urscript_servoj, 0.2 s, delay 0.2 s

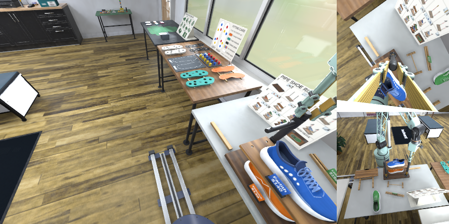R joints -3 11 114 0 54 168, 610 29 384, 0 0 -100, 25 -97 0, 32. Torso joints 23. Base. Head 37 48. Camera 43 258 731, 53 41 -74, 61 -80 0
servoj([-0.0486, 0.1979, 1.9949, 0.0031, 0.9472, 2.9389])
rq_move(209)
set_torso([0.023])
set_base([0.000, 0.000, 0.0000])
set_head([0.6508, 0.8363])

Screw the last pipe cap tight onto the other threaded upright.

servoj([-0.0455, 0.1996, 1.9922, 0.0099, 0.9524, 2.9274])
rq_move(190)
set_base([0.000, 0.000, 0.0001])
set_head([0.6493, 0.8365])
